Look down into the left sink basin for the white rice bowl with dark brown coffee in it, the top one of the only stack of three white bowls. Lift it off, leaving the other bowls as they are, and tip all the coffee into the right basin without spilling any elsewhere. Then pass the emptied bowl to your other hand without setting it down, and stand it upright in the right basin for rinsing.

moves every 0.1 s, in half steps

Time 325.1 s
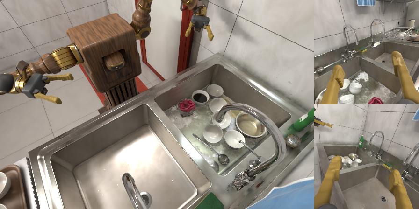C554 R409615349599507492492502400100e298646391 L542615426486510401402487513100e488568481

R501500506 L499502504
L501504504
L506508499
L514520492502498500500e506510475
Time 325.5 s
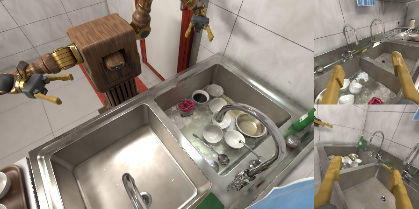C554 R409615349599507492492502400100e298646391 L542616426486510401402487513100e488568481

L521532481506496499500e514512476
L529548471508492499500e522514475
L537560462510490500500e531518473
L543576453514488500500e542524471
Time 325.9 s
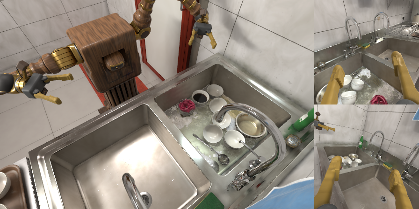C554 R409615349599507492492502400100e298646391 L546623421489514402401487509100e493569481

L548586445516486499500e548530472
L551598440518484499500e554534471
L552604436518482499500e559540474
L552612434520480499500e563546474
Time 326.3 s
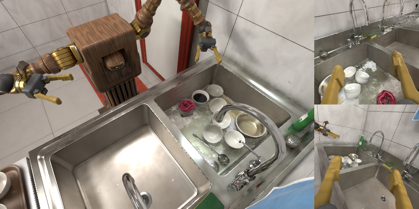C554 R409615349599507492492502400100e298646392 L556641408499525403401486498100e503574480

L550616434522478500500e567552475
L548618435526476500500e569556477
L545618439528474503500e570562480
L542616446528472505500e570568484
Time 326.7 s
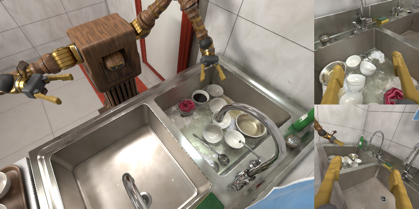C554 R409615349599507492492502400100e298646392 L564661396511539409402487483100e516582480

L540610458529470509500e569572488
L538604470531470511500e566576491
L535596484534470516500e563578497
L531588497535470518500e559580500
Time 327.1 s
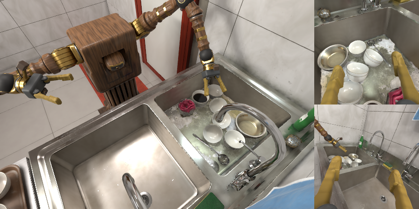C554 R409615349599507492492502400100e298646392 L570679390522557421408485463100e528594483

L528580513535470522500e556582504
L524570526536472525500e551582509
L521560540536476528500e548584514
L517550554535478532500e544584518
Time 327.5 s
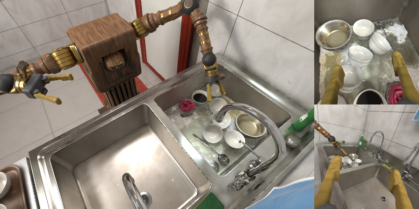C554 R409615349599507492492502400100e298646391 L575691394524576439418481445100e537606489

L511542567533482534500e536578516
L507530574530484536500e528568515
L504522580528486537500e522562512
L502514582526490537500e519558509
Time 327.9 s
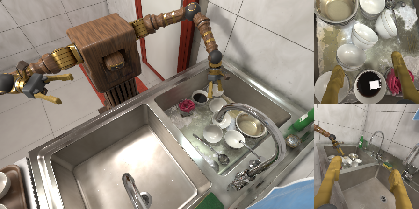C554 R409615349599507492492502400100e298646391 L576696406511589456429476434100e543618498

L500508583524492537500e513548506
L498502581521494534500e510540504
L497496577517496531500e509536497
L496494570514498527500e507530495
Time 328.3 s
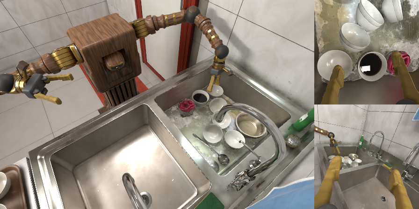C554 R409615349599507492492502400100e298646391 L576696419494594466437470429100e545627506

L495494562510498524500e506522489
L497494552509500520500e503514484
L497494540506500515500e504510478
L497496528504500511500
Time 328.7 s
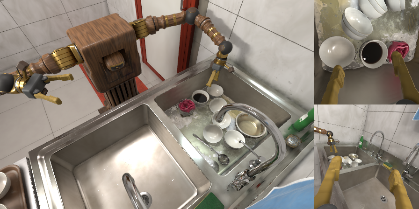C554 R409615349599507492492502400100e298646391 L575695427483594470441466427100e545631510

L497498516
hold
L501502506
hold
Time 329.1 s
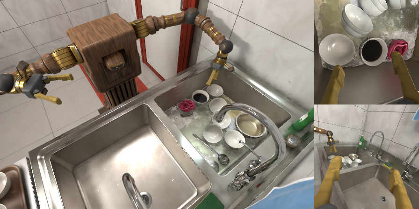C554 R409615349599507492492502400100e298646391 L575694428481594471441466427100e545631511

hold
hold
hold
hold
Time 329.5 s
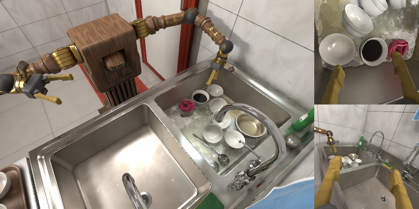C554 R409615349599507492492502400100e298646391 L575694428481594471441466427100e545631511

L499502506
hold
hold
L501502506
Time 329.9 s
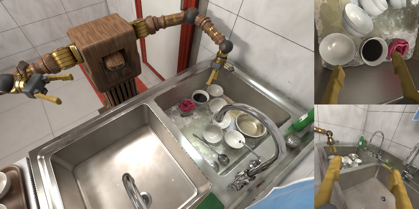C554 R409615349599507492492502400100e298646391 L575694428481594471441466427100e545631511

hold
hold
L497508504500502500460
L495516503500504500460
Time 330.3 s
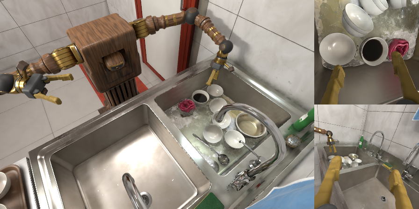C554 R409615349599507492492502400100e298646391 L575695428481594471441466427099e545631511

L493530505502506498460
L493542507503508496460
L490552508503508496460
L488556508503510496471
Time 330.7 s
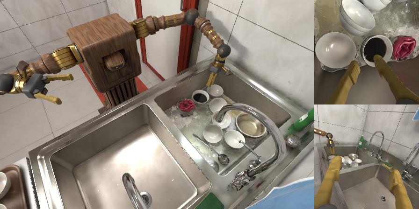C554 R409615349599507492492502400100e298646391 L574701429482595473438468429032e545632510

L486558508502510498500
L488556508503510496500
L489556506502508498500
L489552502502506498500
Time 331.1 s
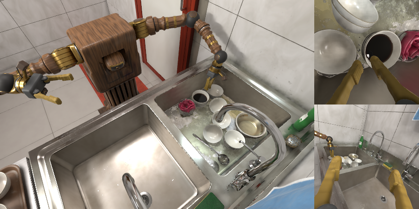C554 R409615349599507492492502400100e298646391 L571712429481595476433470432018e546635509

L490550498502504498500
L492544497
L494534497
L496524497
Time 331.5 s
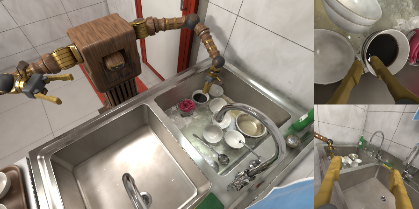C554 R409615349599507492492502400100e298646391 L570719428482596478432471433018e546637506

hold
hold
L499502504
hold
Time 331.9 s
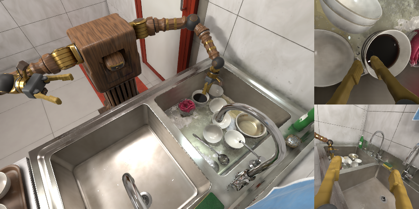C554 R409615349599507492492502400100e298646391 L570720428482596477432471433018e546637505

hold
L499502504500500500482
hold
hold
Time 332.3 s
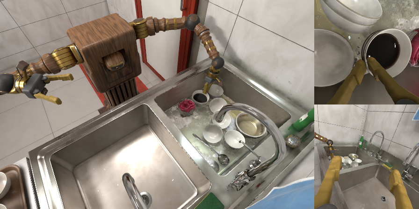C554 R409615349599507492492502400100e298646391 L570720428482596478432471433004e546637505

hold
hold
hold
hold
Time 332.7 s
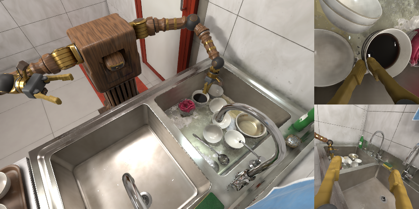C554 R409615349599507492492502400100e298646391 L570720428482596478431471433004e546637505

hold
L502496502498500502500
L500492502495500505500
L499480504490500508500
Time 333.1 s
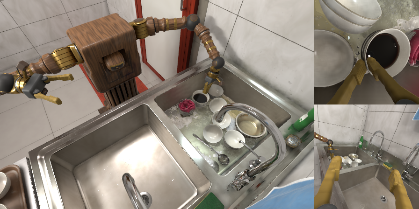C554 R409615349599507492492502400100e298646391 L570719428480595476432469434004e546637505

L499466504488500510500
L499448504490500510500
L499432504492500509500e499488492
L498412502e500482490
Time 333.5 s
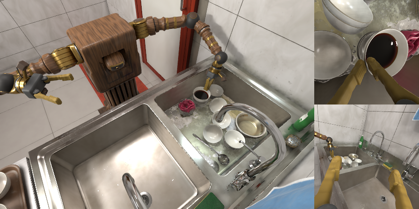C554 R409615349599507492492502400100e298646391 L570710428475593471434462435004e546637509

L494400501e498472489
L485392491498502502500
L472392483498504502500
L455396468500506502500
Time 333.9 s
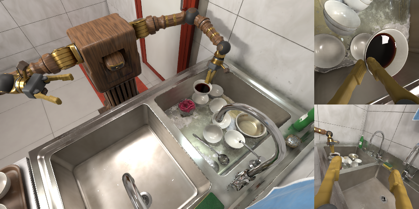C554 R409615349599507492492502400100e298646392 L567691426474592471433461437004e545632512

L442402458500506502500
L437412453500506500500
L440426457
L453444468498504502500
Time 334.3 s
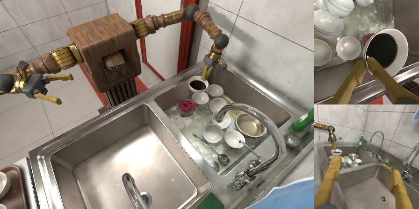C554 R409615349599507492492502400100e298646392 L556677417474592472431462439004e544625508

L467462480498504502500
L483480491
hold
hold
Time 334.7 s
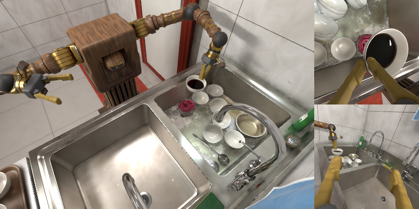C554 R409615349599507492492502400100e298646392 L553673415473592472430461440004e544622507

hold
hold
Le504510462
L501500504500500502500e506522463
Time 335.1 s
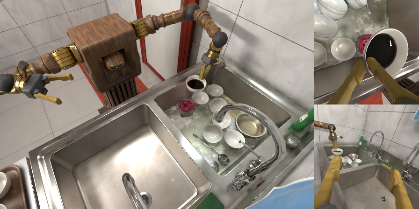C554 R409615349599507492492502400100e298646392 L553673415473592472430461440004e544623506

Le509530461
Le506528463
L497500504
L489500494e504512454
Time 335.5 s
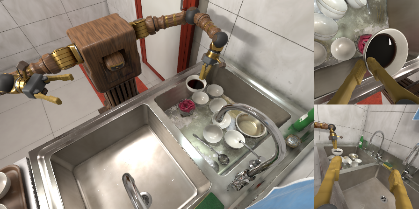C554 R409615349599507492492502400100e298646391 L553673415473592472430461440004e545628506

L477496482
L458492460498500498500
L439490441
L422486424500500498500
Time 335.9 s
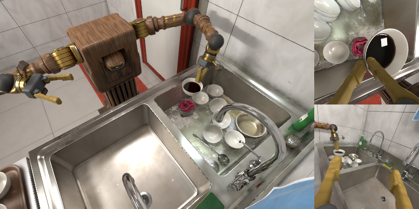C554 R409615349599507492492502400100e298646392 L546672407474592472430462440004e545628502

L411484414500500498500
L406482409500500498500
L405484406498500498500
L403488406498502498500
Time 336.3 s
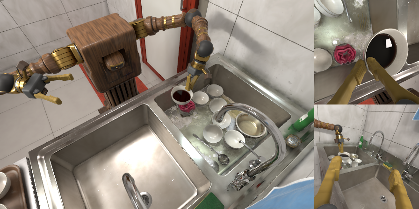C554 R409615349599507492492502400100e298646392 L531669392475593473429464439004e542622487

L402490408
L400494410e446488365
L400496412e438494364
L398500411e430502364
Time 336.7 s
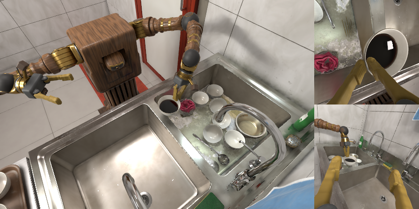C554 R409615349599507492492502400100e298646392 L512668373476593474428465440004e536618470

L398502411498500500500e420504364
L399506414e413512369
L407512417e408520375
L420530425498500498500e406530384
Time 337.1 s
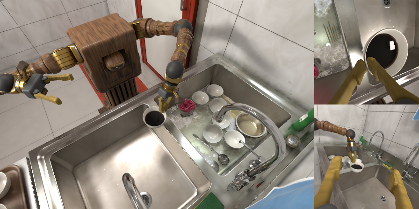C554 R409615349599507492492502400100e298646391 L495669357476594474428465440004e525617452

L432550434497500493500e409540393
L449576444498500489500e415552406
L462592451496500487500e419562415
L471606458496500485500e419570419
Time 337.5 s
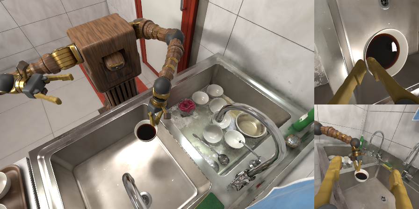C554 R409615349599507492492502400100e298646391 L486682346482595474426470440004e514622440

L475610459497500483500e414580424
L476608461497500481500e407586429
L480600464497500481500
L487584471496502479500
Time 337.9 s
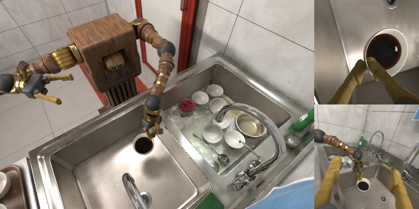C554 R409615349599507492492502400100e298646392 L481701338492596474423478440004e503632430

R501498506 L494558479494502475500
L504524489495504471500
L511498496495506469500
L518482501495508469500
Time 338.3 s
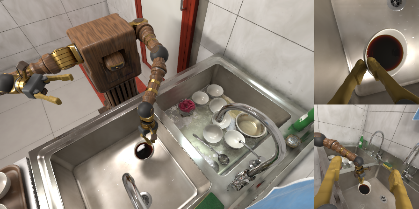C554 R409615349599507492492502400100e298646391 L481706335506596472419488442004e494635426

L517476505497508473500e451520479
L515476507496506477500
L513478506497506481500
L511482506497506483500
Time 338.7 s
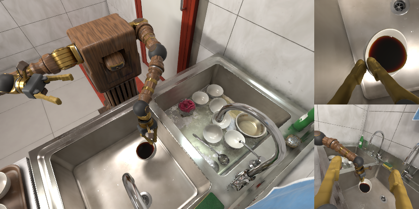C554 R409615349599507492492502400100e298646391 L484702334519593470416500446004e492632426

L509482506496504485500
L509484506496504485500
L509482506496504485500
L509482506496506485500
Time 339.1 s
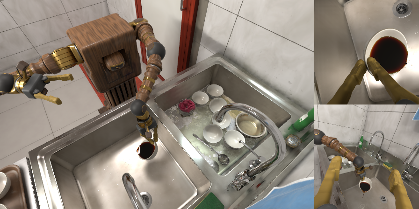C554 R409615349599507492492502400100e298646391 L486699333528591468415508448004e490629425

L509482506496506487500
L507482505496504487500
L507480505496504487500
L507480505496504485500
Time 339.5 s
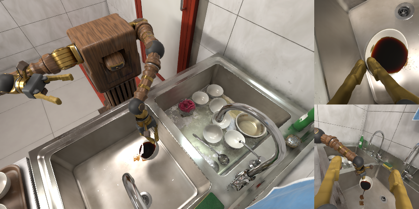C554 R409615349599507492492502400100e298646391 L487697332533588466414513450004e489627425

L507478505496506485500
L509478506496506485500
L509476506496506485500
L509476508494504485500
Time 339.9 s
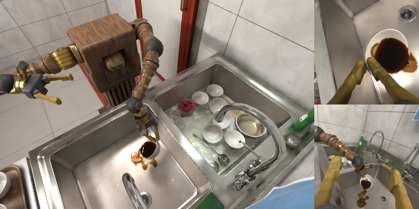C554 R409615349599507492492502400100e298646391 L489693332540584463414521454004e488624426

L507472505495506483500
L507468505494506479500
L505464507494506477500
L505460507492506474500e466514486
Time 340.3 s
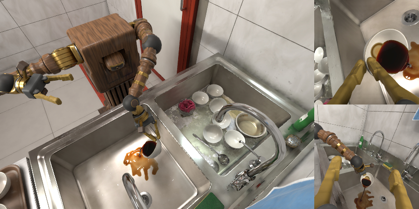C554 R409615349599507492492502400100e298646391 L490687331549577459416530456004e485620426

L503458509491506472500e468514486
L505456509491506470500
L505454509489506468500
L502450511488506463500e466512488
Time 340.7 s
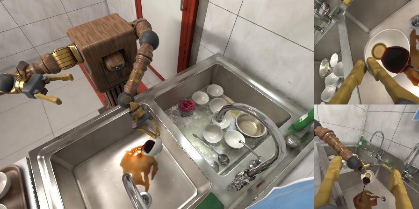C554 R409615349599507492492502400100e298646391 L490679332561564453421543457004e483615427

L500446512487506459500e472518487
L498444512487506457500e480528486
L498444512485506457500e484530487
L498446514485506455500e488536486
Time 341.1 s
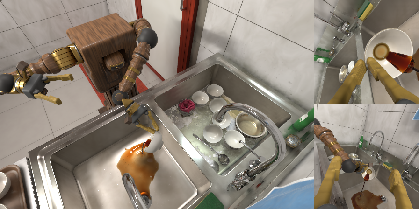C554 R409615349599507492492502400100e298646392 L490671333571546447431557456004e481613428

L497448516483506455500e490536486
L495450517483506455500e489538484
L495454517483506457500e487538483
L493458517484504461500e483536483
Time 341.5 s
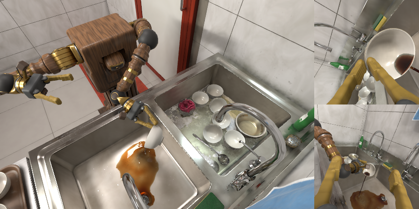C554 R409615349599507492492502400100e298646391 L489662334578520441446569452004e481614427

L495466515485504467500e487538483
L496474511490502474500e489540484
L498486510493502483500e491540484
L501492508
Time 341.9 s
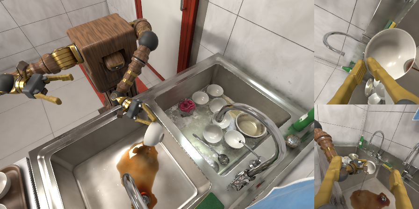C554 R409615349599507492492502400100e298646391 L488656336579502438458575448004e482615427

hold
hold
hold
hold
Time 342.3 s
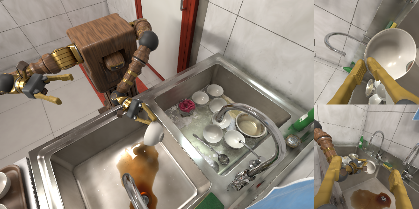C554 R409615349599507492492502400100e298646391 L488656336579501438458575448004e482615427

hold
hold
hold
hold
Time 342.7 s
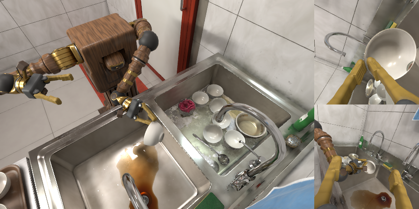C554 R409615349599507492492502400100e298646391 L488656336579501438458575448004e482615427

hold
hold
hold
hold
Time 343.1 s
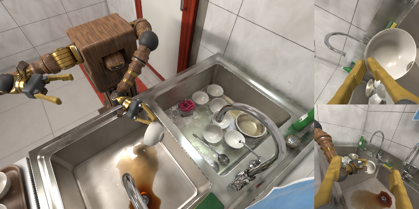C554 R409615349599507492492502400100e298646391 L488656336579501438458575448004e482615427

hold
hold
hold
hold
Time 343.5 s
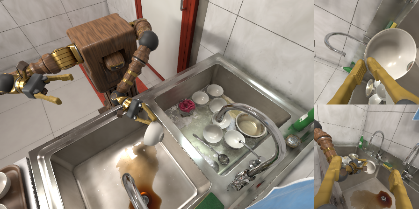C554 R409615349599507492492502400100e298646391 L488656336579501438458575448004e482615427

hold
hold
hold
hold
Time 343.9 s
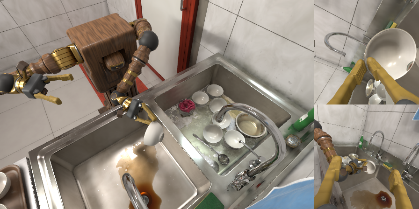C554 R409615349599507492492502400100e298646391 L488656336579501438458575448004e482615427

hold
hold
hold
hold
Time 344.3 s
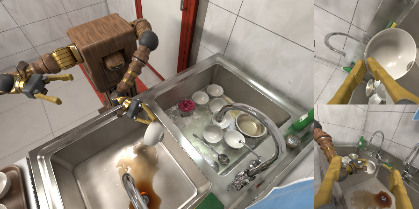C554 R409615349599507492492502400100e298646391 L488656336579501438458575448004e482615427

hold
hold
hold
hold
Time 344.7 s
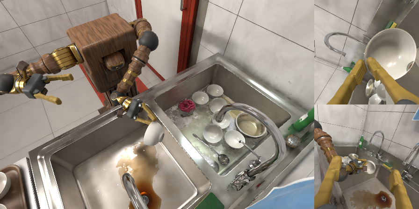C554 R409615349599507492492502400100e298646391 L488656336579501438458575448004e482615427

hold
hold
hold
hold
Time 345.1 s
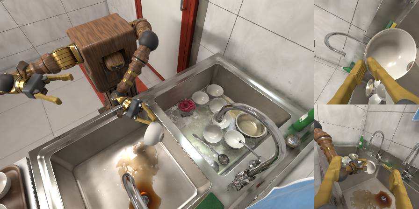C554 R409615349599507492492502400100e298646391 L488656336579501438458575448004e482615427

hold
hold
hold
hold
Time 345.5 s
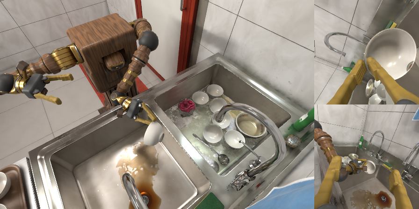C554 R409615349599507492492502400100e298646391 L488656336579501438458575448004e482615427

hold
hold
hold
hold
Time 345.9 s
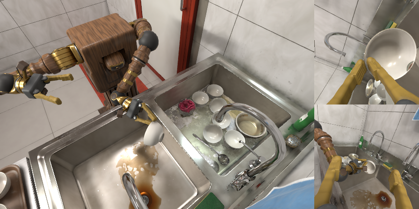C554 R409615349599507492492502400100e298646391 L488656336579501438458575448004e482615427

hold
hold
hold
hold
